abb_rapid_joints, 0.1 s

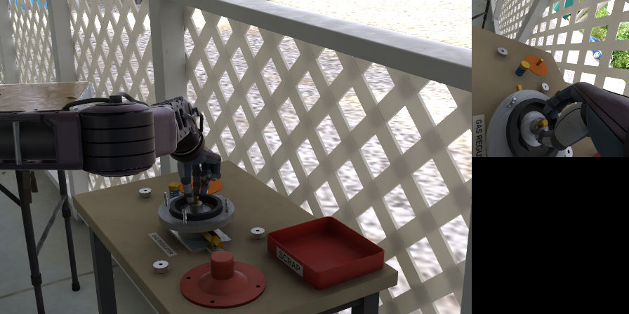R joints 106 68 -117 109 76 -42 26, 509 -256 84, 0 0 -100, 93 37 0, 26, tips 13 20 104, 20 59 105, 5 59 105, -8 34 55, -18 33 50. Torso joints 626. Base. Camera -300 -1114 613, 68 64 -36, 67 -74 -3
MoveAbsJ [105.5,68.3,-116.6,108.9,75.6,-42.0,25.8], vmax, fine, tool0;
g_MoveTo 26.2;
Set_thumb [12.8,20.1,104.4];
Set_index [19.9,58.8,105.4];
Set_middle [5.3,59.0,105.2];
Set_ring [-8.4,33.9,55.4];
Set_little [-18.0,32.8,50.0];
Set_torso [626.0];
Set_base [0.0,0.0,0.0];

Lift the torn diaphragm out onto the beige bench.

MoveAbsJ [104.8,68.1,-116.7,108.7,74.8,-41.4,26.3], vmax, fine, tool0;
g_MoveTo 26.7;
Set_thumb [12.8,19.3,104.2];
Set_index [20.1,59.2,105.4];
Set_middle [5.1,59.4,105.2];
Set_ring [-8.4,33.4,54.7];
Set_little [-17.8,32.7,50.0];
Set_base [-0.1,0.1,0.0];
